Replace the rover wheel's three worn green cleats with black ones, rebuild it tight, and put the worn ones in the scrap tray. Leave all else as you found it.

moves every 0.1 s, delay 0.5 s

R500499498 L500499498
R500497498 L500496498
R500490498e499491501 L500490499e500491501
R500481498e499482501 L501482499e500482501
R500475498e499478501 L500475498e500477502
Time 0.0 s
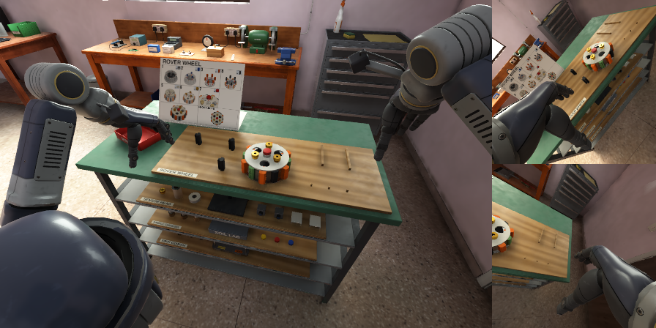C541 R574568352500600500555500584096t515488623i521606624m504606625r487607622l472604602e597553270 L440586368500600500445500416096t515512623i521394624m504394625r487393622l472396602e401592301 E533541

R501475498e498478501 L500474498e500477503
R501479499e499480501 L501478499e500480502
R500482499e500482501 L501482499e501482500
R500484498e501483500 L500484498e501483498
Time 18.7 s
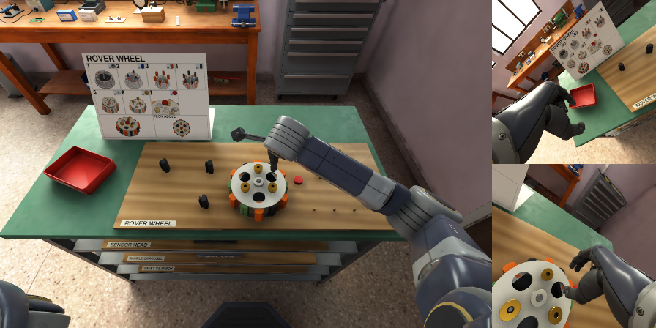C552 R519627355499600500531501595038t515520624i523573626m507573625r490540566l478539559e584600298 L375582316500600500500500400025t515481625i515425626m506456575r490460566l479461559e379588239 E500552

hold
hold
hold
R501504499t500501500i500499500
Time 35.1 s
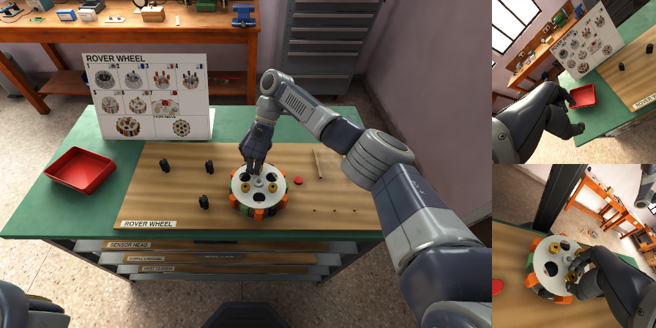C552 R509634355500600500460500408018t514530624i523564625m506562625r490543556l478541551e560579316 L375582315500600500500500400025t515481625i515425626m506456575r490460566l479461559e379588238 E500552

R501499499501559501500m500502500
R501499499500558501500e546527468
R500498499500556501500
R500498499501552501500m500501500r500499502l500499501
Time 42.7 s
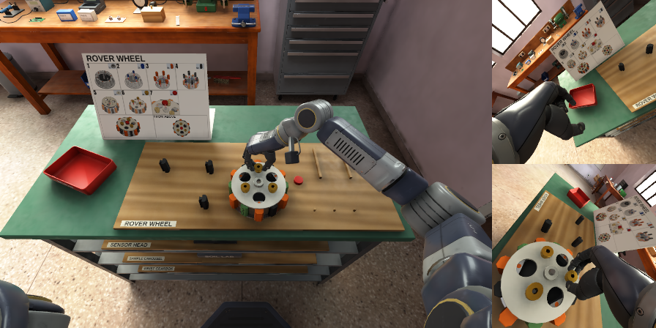C552 R510633355501600500402501518017t514532624i524565625m506563625r490541558l479540553e590596298 L375582315500600500500500400025t515481625i515425626m506456575r490460566l479461559e379588238 E500552

R501498498500447500500
R501498498500469500500t505520493l500501500
R501498498500490499500
R502499498
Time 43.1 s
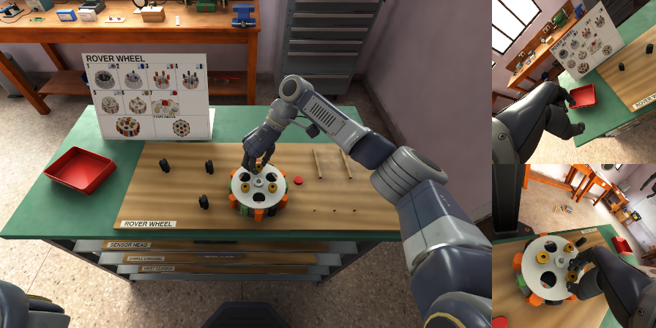C552 R510633355500600500422500437017t513531624i524564625m506563625r490542556l478541551e575585311 L375582315500600500500500400025t515481625i515425626m506456575r490460566l479461559e379588238 E500552

hold
hold
hold
R502499498t503519494i498489496m499493498
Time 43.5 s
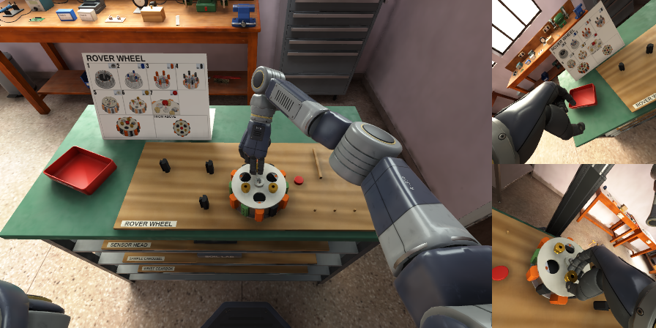C552 R510632355500600499473499404018t514530624i524564625m507562624r490543556l478542551e553576318 L376582315500600500500500400025t515481625i515425626m506456575r490460566l479461559e380588238 E500552

R502497498
R502496498t503518494i498490496m500494498
R502496498t503517495m500495498
R502497499i498490497
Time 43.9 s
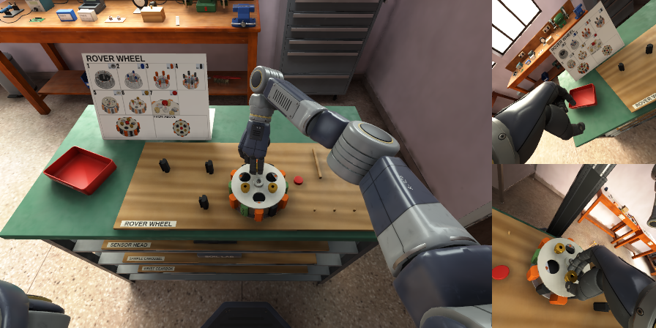C552 R509632355500600499473499404018t515530624i524564625m506562624r490543556l478542551e552576318 L375582315500600500499500400025t515481625i515425626m506456575r490460566l479461559e379588238 E500552

R502498499t502516495
hold
hold
R501499498
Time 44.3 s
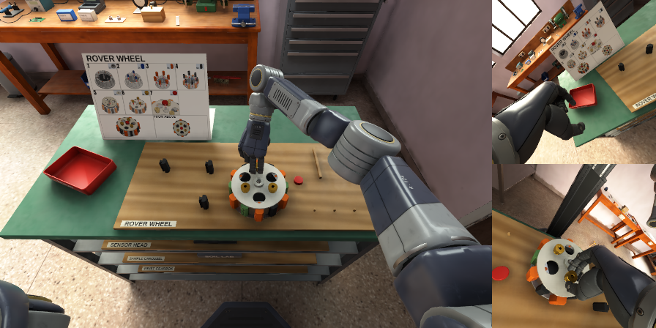C552 R509631354500600499473500404018t515530624i524564625m506562625r490543556l478542551e552575318 L375582315500600500499500400025t515481625i515425626m506456575r490460566l479461559e379588238 E500552

R502494498500502500500t502515495e503495501
R506490497500506500500
R515492494500519501500m500495498
R525497490500533501500
R533499488500543500500e570526474
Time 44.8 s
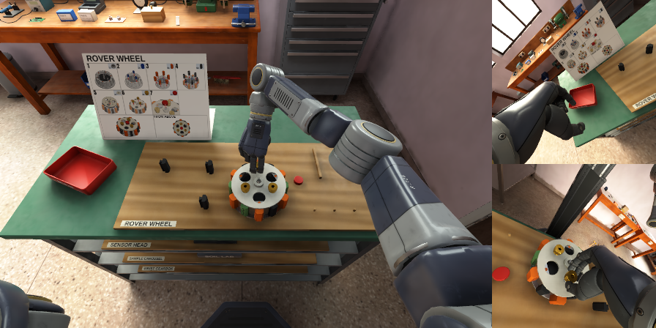C552 R510630355501600500473500404018t515530624i524564625m506562625r490543556l478542551e553575318 L375582315500600500499500400025t515481625i515425626m506456575r490460566l479461559e379588238 E500552

R535499487500547500500e569526464
R535499486500548501500e561528455
R534499486500548501500e552528449
R534499486500548500500e542525446
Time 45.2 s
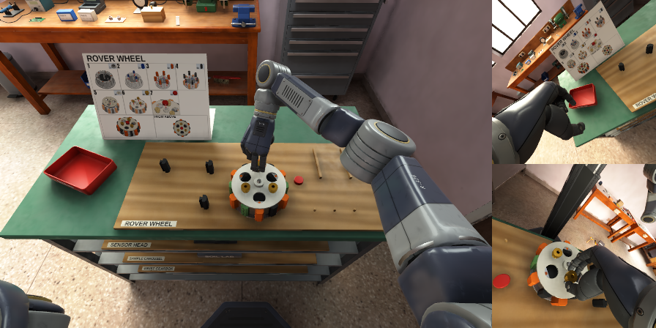C552 R513628353500600500460500408018t515530624i524564625m506562625r490543556l478542551e562576317 L376582315500600500499500400025t515481625i515425626m506456575r490460566l479461559e380588238 E500552

R533500486499547500500e532524444
R530505488500541501500e521522448
R525513490500534500500
R515526493499522500500
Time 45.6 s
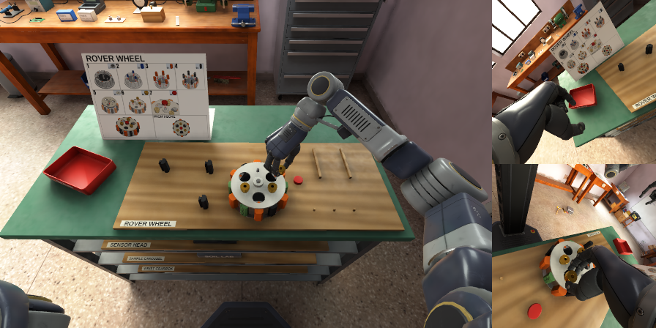C552 R527628348500600500411500455018t515530624i524564625m506562625r490543556l478542551e591588302 L375582315500600500499500400025t515481625i515425626m506456575r490460566l479461559e379588238 E500552

R507536497500510500500
R503537499
R501531499e494510492
R501522498500500500500
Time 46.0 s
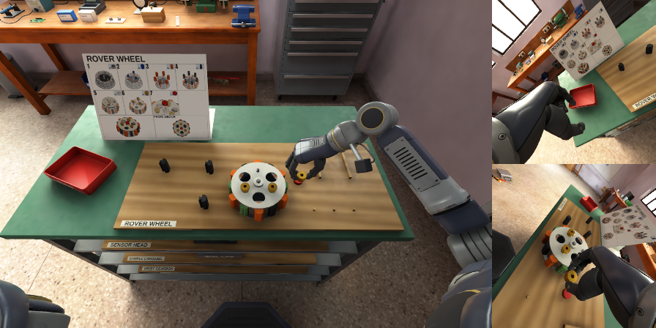C552 R541629343499600500403499523018t515530624i524564625m506562625r490543556l478542551e605599278 L375582316500600500500500400025t515481625i515425626m506456575r490460566l479461559e379588239 E500552

R501513498t501511497i498492498m500496499
R500506499t500504499i499497499m500499499
R500502500t500499500i500501500m500501500
R500501499t500498500i500502500m500502500
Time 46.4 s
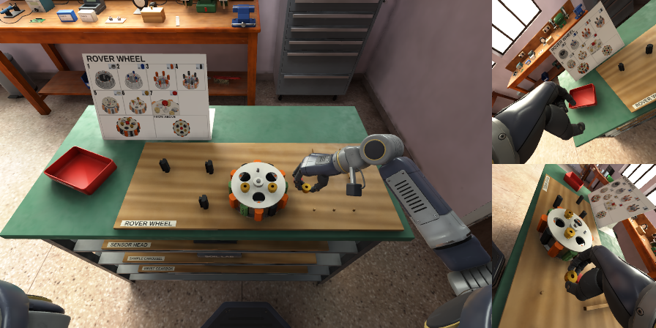C552 R545643342499600500410499543018t515530624i524564625m506562625r490543556l478542551e603608266 L375582316500600500499500400025t515481625i515425626m506456575r490460566l479461559e379588239 E500552

Rt500497500i500503500m500503500
R501499499t500496500i500504500m500504500
Rt500494500i500506500m500508500r500498504l501498503
Ri500504500m500506500r500499503l501497504
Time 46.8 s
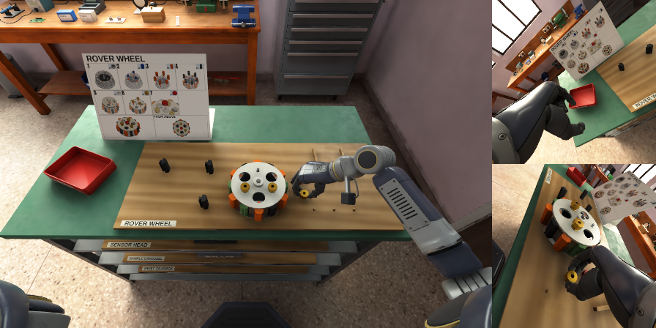C552 R545650342499600500410500543019t515530624i524565625m506563625r490543556l478542551e602610264 L375582316500600500499500400025t515481625i515425626m506456575r490460566l479461559e379588239 E500552

Rr500498507l500499504
Rr500500504l500499502
R500495499r500500504l500500502
R500488499r500500502
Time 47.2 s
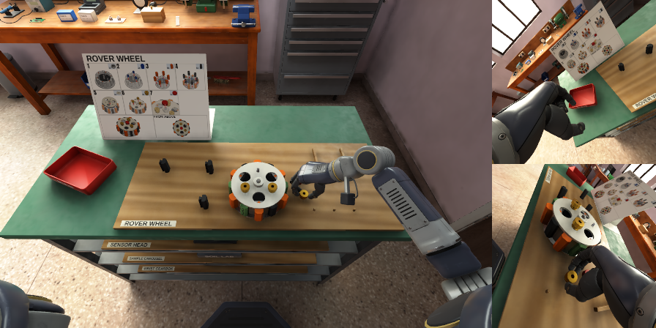C552 R545650342499600500410500543026t515526624i524568625m506566625r490543556l478542551e602610264 L375582316500600500499500400025t515481625i515425626m506456575r490460566l479461559e379588239 E500552

R501477499r500500502l501500502
R501466499r500500502
R499462499500502500500l500500502e510484512
R496464499500504500500t500499500i500501500m500501500r500499501l500500502
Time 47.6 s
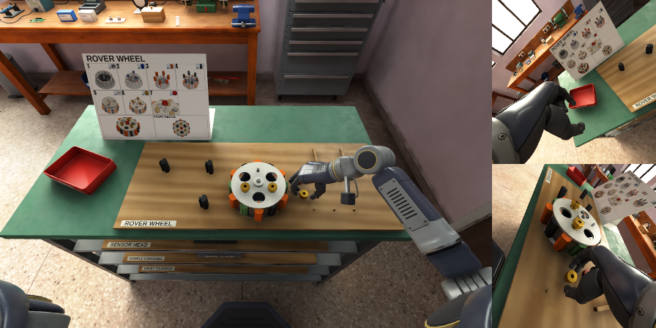C552 R545650342499600500410500543035t515522624i524572625m506572625r490541562l478540555e602610264 L375582316500600500499500400025t515481625i515425626m506456575r490460566l479461559e379588239 E500552

R488472498500512500500r500499501
R478481497500523500500i500501500
R469490496500532500500e481516507
R463497495499538500500e470524512
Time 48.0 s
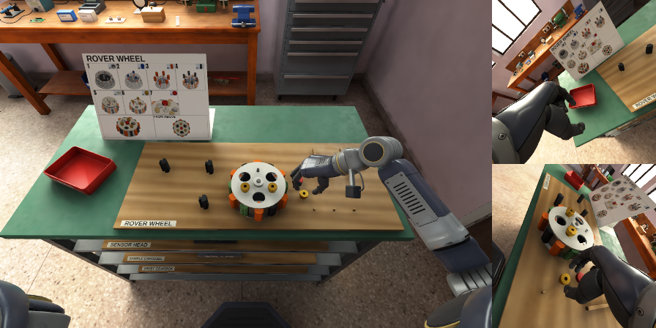C552 R545640342500600500410500543035t515522624i524572625m506572625r490541564l479540557e604607267 L375582316500600500500500400025t515481625i515425626m506456575r490460566l479461559e379588239 E500552

R460499496500543500500
R458499496501545500500
R458500496501544500500
R459500496500543500500e448494549
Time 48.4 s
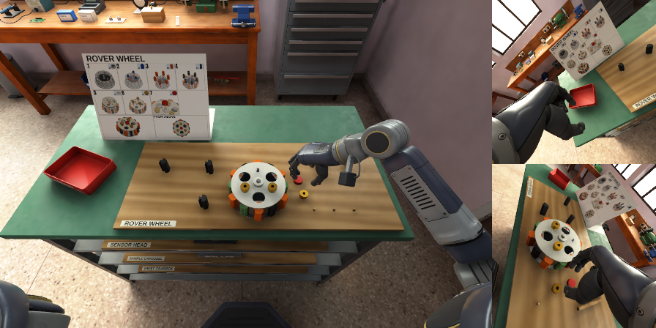C552 R540628341500600500420500560037t515521624i524573625m506573625r490540566l478540559e605604270 L375582316500600500499500400025t515481625i515425626m506456575r490460566l479461559e379588239 E500552

R462500496500541500500e447484549
R465500497500537499500e445483540
R471500496500530500500e459469539
R481499496501520500500e481456538
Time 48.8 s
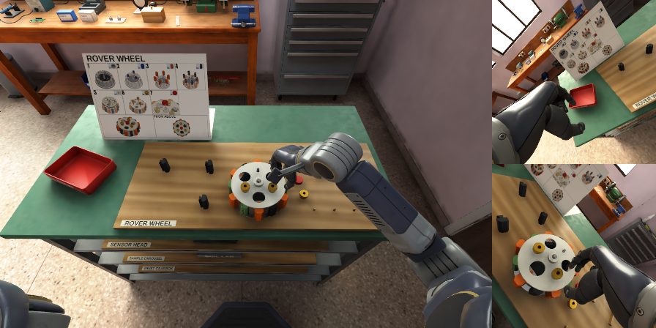C552 R522627340500600500470500595037t515521624i524573625m506573625r490540566l478540559e591612280 L375582316500600500500500400025t515481625i515425626m506456575r490460566l479461559e379588239 E500552

R492499499501512500500e492463526
Re496481512
R500499499499502501500
hold
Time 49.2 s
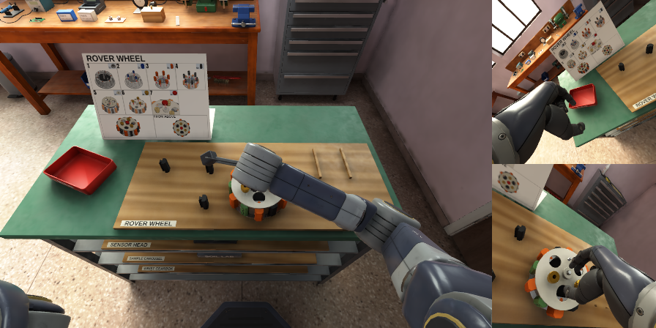C552 R505627339500600500530500595037t515521624i524573625m506573625r490540566l478540559e568608299 L375582316500600500500500400025t515481625i515425626m506456575r490460566l479461559e379588239 E500552

hold
hold
hold
R501504499t500501500i500499500
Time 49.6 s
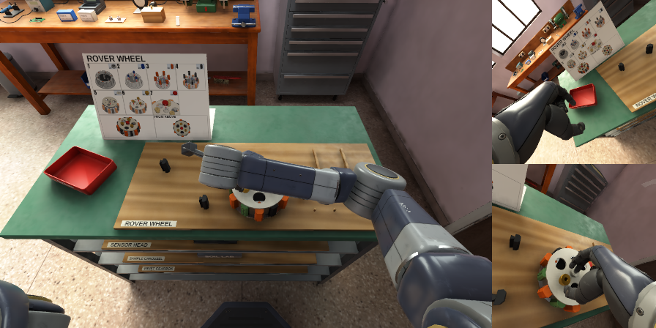C552 R500627338500600501550499587037t515521624i524573625m506573625r490540566l478540559e562594310 L376582316500600500500500400025t515481625i515425626m506456575r490460566l479461559e379588239 E500552

R501508498t501507499i499496499m500497499r500500499
R501511498t500503500i500497500m500497500r500500501
R500512499t500505500i500497500m500497500r500500499
R500511500t501512498i500494499m500494499r500500497l501500498
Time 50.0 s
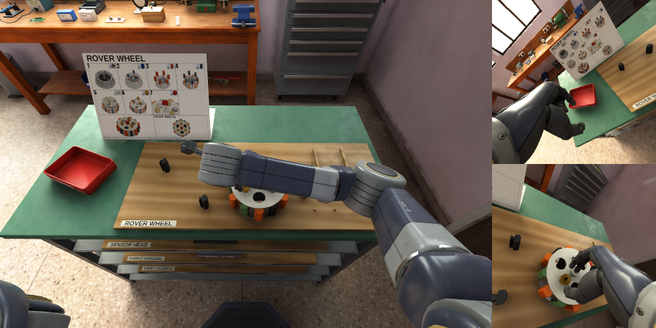C552 R500627338500600500550500586037t515521624i524573625m506573625r490540566l478540559e562594310 L375582316500600500499500400025t515481625i515425626m506456575r490460566l479461559e379588239 E500552

R501508499t500504500i500496500m500495500r501500500l501500500
R502504499i500497501r500500501
R502502499t500498501i500502501m500501501
R501501499t501508498i499497499m500498499r500500499l500500499
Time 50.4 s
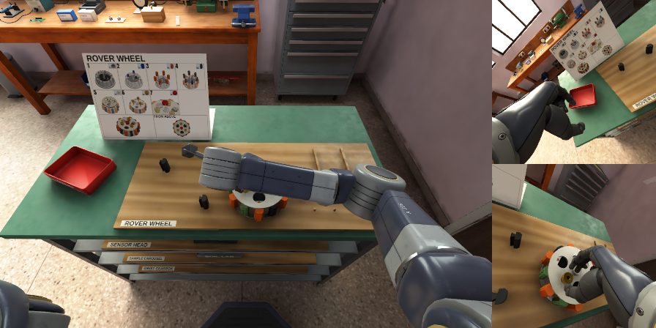C552 R499630338500600500550500586030t515525624i523570625m506571625r490540566l478540559e562595309 L375582316500600500499500400025t515481625i515425626m506456575r490460566l479461559e379588239 E500552

Rt501517495i499493497m500494497r500500497l500500497
Rt502522493i499489497m500489496
Rm500491497r500500497l501500498
R501499500r500500497l501501498
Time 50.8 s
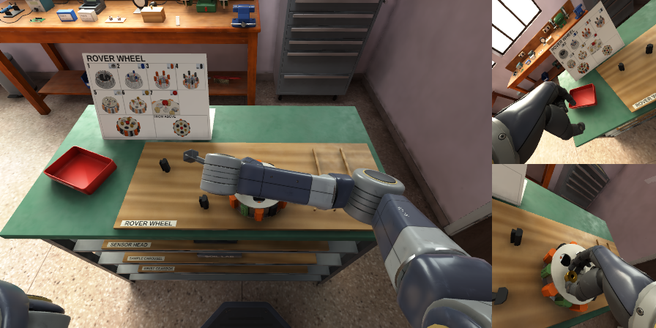C552 R499634338500600500550500586022t515529624i524566625m506566625r491540565l479539559e563597308 L375582316500600500500500400025t515481625i515425626m506456575r490460566l479461559e379588239 E500552

Ri498490497l501501498
Rr500500497l500500498
Rl500500498
R501499500500496500500r500501497l500500498
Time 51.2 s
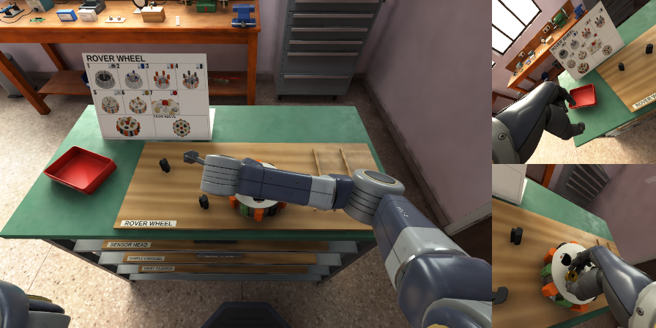C552 R499634338500600500550500586018t515532623i524565625m506564624r490540563l479540556e563597308 L375582316500600500499500400025t515481625i515425626m506456575r490460566l479461559e379588239 E500552

R501499500500475500500e525491500
R501499500500453500500l500501498
R501499500500443500500r499501499e558483490
R501499500500442501500
R500499499500445501500e548478486
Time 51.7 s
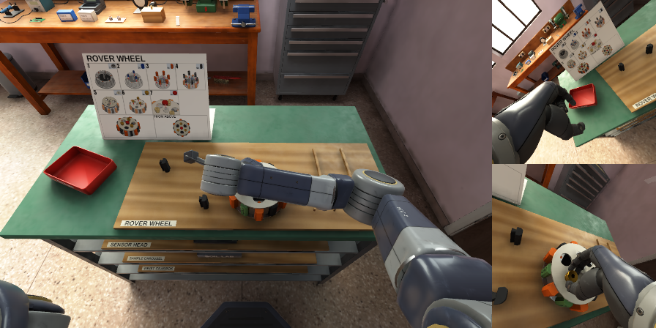C552 R499634338500600500550500586018t515531624i523565625m506564624r490540559l479540554e563597308 L375582316500600500499500400025t515481625i515425626m506456575r490460566l479461559e379588239 E500552

R500499499500450501500r500501499
R500500499500454501500e525473495
R500500498500459501500
R500500498500463501500e505479504
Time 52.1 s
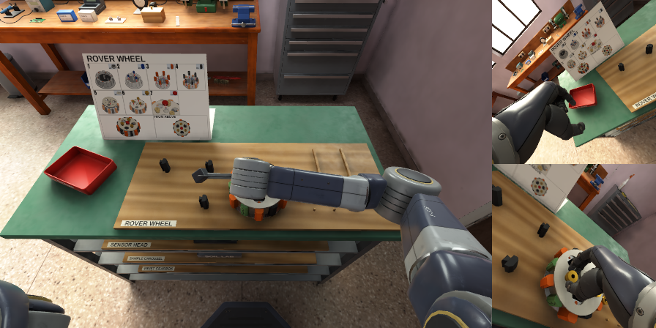C552 R499634338501600499494501600018t515531624i523565625m506563624r490541557l479541551e579592306 L375582316500600500499500400025t515481625i515425626m506456575r490460566l479461559e379588239 E500552

R500499499500463501500
R499499499500463501500
R499499499500462501500
R500499498500459501500e479503513
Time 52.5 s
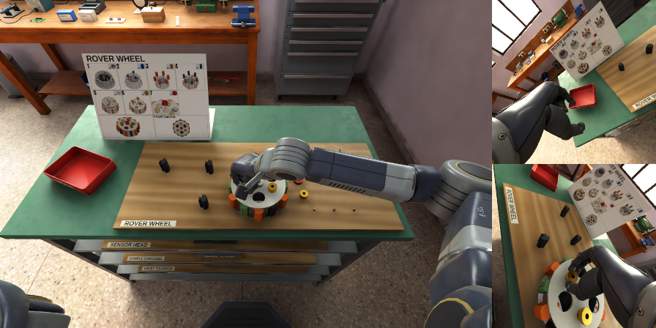C552 R499634338501600499426501567018t516531624i523565625m506563624r490542556l478541551e595582302 L375582316500600500499500400025t515481625i515425626m506456575r490460566l479461559e379588239 E500552

R499500498500453500500
R499500498500446500500e458497523
R500499498499442500500
R500499498499441500500e441490522
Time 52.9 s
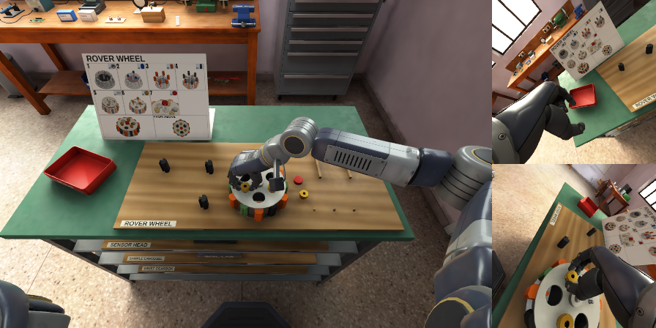C552 R499634338501600500401501511018t516531624i523565625m506563624r490542556l478541551e593578305 L375582316500600500500500400025t515481625i515425626m506456575r490460566l479461559e379588239 E500552

R500500497500441500500
R500499497500447500500t500515495i499493498m500496498e444486512
R500499497500470499500t500504499i500498500m500499500
R501499497500498499500t500499500i500501500m500501500
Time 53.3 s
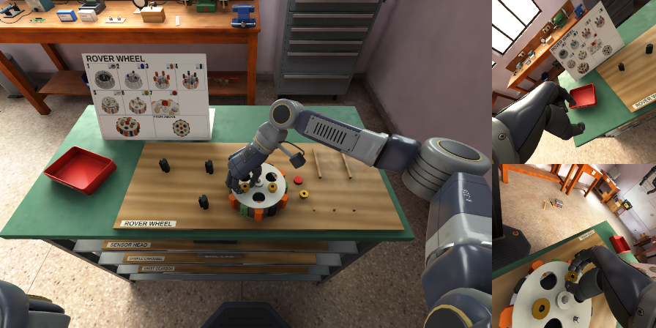C552 R499634338500600501414501450018t516531624i523565625m506563624r490542556l478541551e583577311 L375582316500600500500500400025t515481625i515425626m506456575r490460566l479461559e379588239 E500552

R502500497500527499500t499498500i500502500m500503500
R502500498500548499500t499498500i500503500m500504500e546513490
R502500498500556500500i500502500m500503500
R503500498500558500500i499500500m500501500e557511479
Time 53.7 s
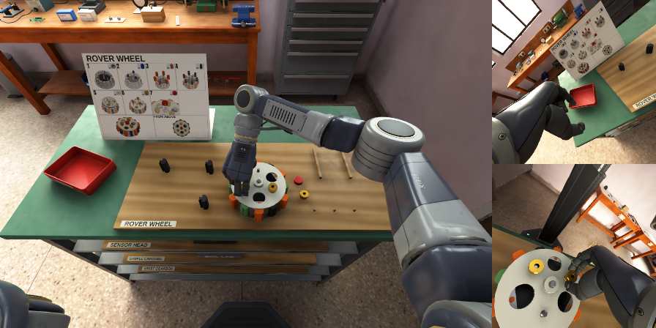C552 R499634338499600500481500402018t517531624i523565625m506563624r490542556l478541551e559572318 L375582315500600500500500400025t515481625i515425626m506456575r490460566l479461559e379588238 E500552

R502499498500557500500i500499500
R501499499500555500500e544499478
R500499499500548501500t500499500r500499501l500499501
R501499498500540501500e523487489
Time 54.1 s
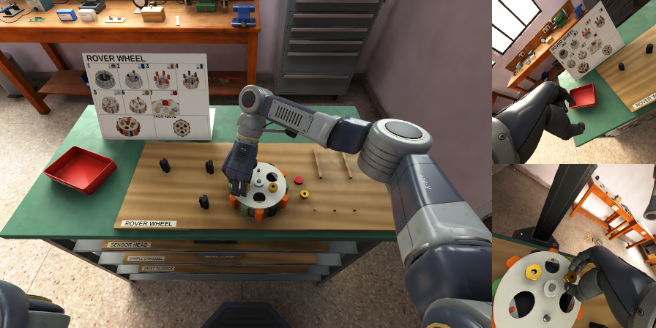C552 R499634338500600500452500412025t516527624i523567625m506565624r490542556l478541551e568574317 L376582315500600500499500400025t515481625i515425626m506456575r490460566l479461559e379588238 E500552

R501500498501536500500
R501500498501535500500i500501500m500501501r500500502l500500502e509497494
R501500498500535501500t499499500m500502501l501498503e504525489
R501499499500535501500r500499506l501499505e496545486
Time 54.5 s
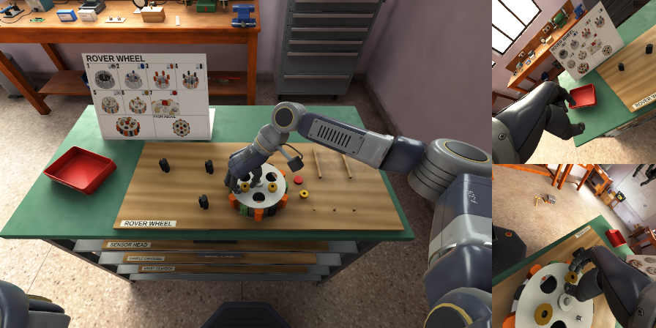C552 R499634338501600499401501488026t516526624i523567625m506567624r490542556l478541551e592576306 L375582315500600500499500400025t515481625i515425626m506456575r490460566l479461559e379588239 E500552

R501499500500538500500i500501500r500500504l500499503e487547489
R501499500500544499500r500500502l500499503
R501500499500548499500r500500502l500500502
R501500499501553499500m500501500
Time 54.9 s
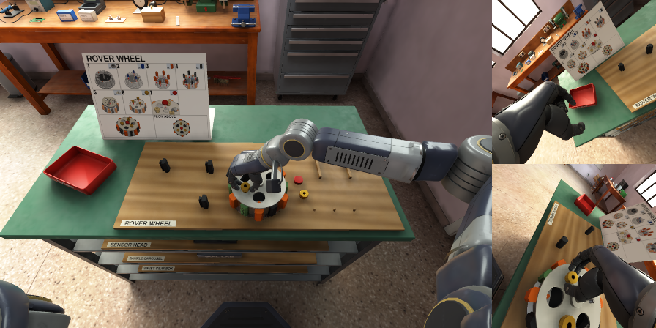C552 R499634338501600500406501535026t516526624i523567625m506567624r490541558l478540552e597572304 L375582316500600500499500400025t515481625i515425626m506456575r490460566l479461559e379588239 E500552

R501500499500557499500t500505500i500496500m500496500r500499503l501501502e447517516
R501500499500558499500
R501500499500553499500i500496500m500495500
R501501497500533499500t500499500i500496500m500495500e465505505
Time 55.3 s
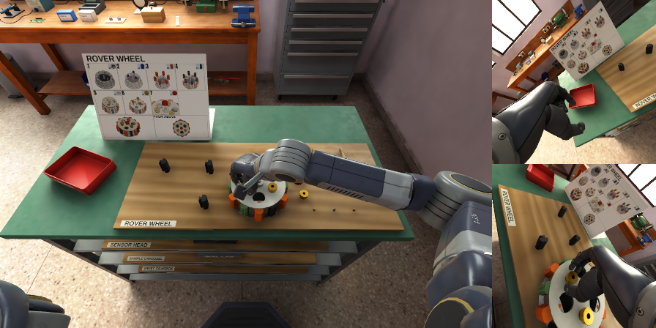C552 R499634338500600499442500581029t516525624i523569625m506568625r490541562l478539557e592590300 L375582316500600500499500400025t515481625i515425626m506456575r490460566l479461559e379588239 E500552

R502501498500508498500t501502500i500501500m501500500
R502500498499477499500t501510497i500497499m500496498r500501499l500500499
R502500498499452500500t502519494i499493497m500492496r500500497l500500497e548491493
R502500499500443500500t501523492i499490497m499489495
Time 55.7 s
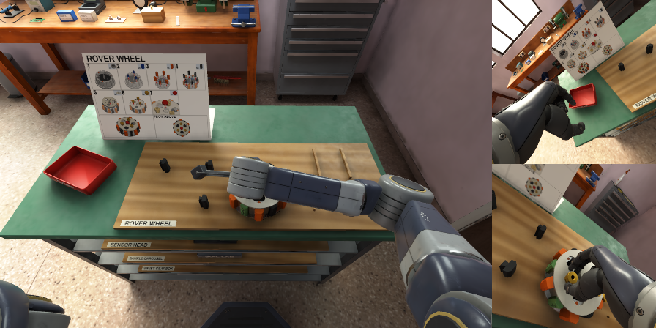C552 R499634338499600500521500598024t515527624i523566625m506566625r490540565l479539559e571599305 L375582316500600500500500400025t515481625i515425626m506456575r490460566l479461559e379588239 E500552

R502499499500443500500r500500497e554482486
R501499499500446500500r500500497l501501498
R501500499500450500500i498490497m500490496l501501498e535476492
R501499500500455501500r500500497l501501498
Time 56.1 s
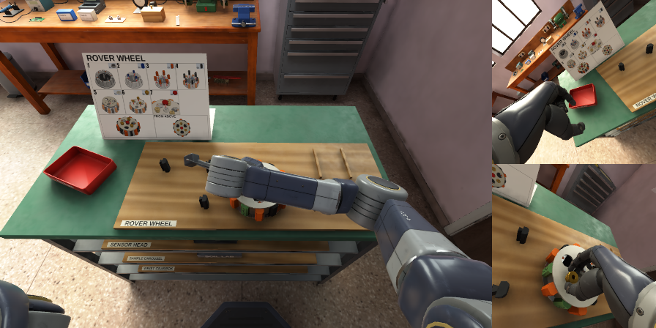C552 R499634338500600500534500594021t516528624i523564625m506565625r490540565l479539559e567599306 L376582316500600500499500400025t515481625i515425626m506456575r490460566l479461559e380588239 E500552

R502499500500459501500t500520493l500500498
R501499500500460501500i499491497r500501497l500500498e506480505
R501499501500461501500
R501499501500461501500t499520493l500501498e490496509
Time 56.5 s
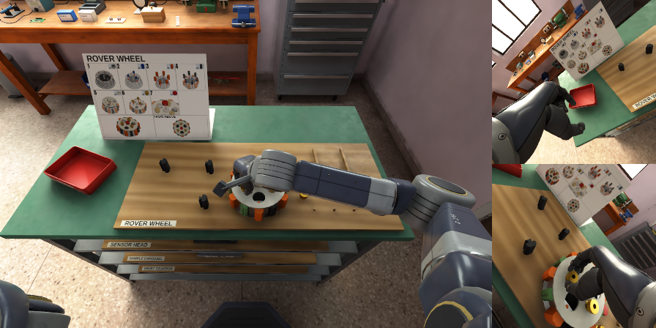C552 R499634338501600499452501588018t517530624i524563625m506564625r490540562l479540556e589592301 L375582316500600500499500400025t515481625i515425626m506456575r490460566l479461559e379588239 E500552

R500499501500461501500r499501498
R500499501500456500500
R500499500499449500500e463497523
R499499500499444500500r500502499l500501499
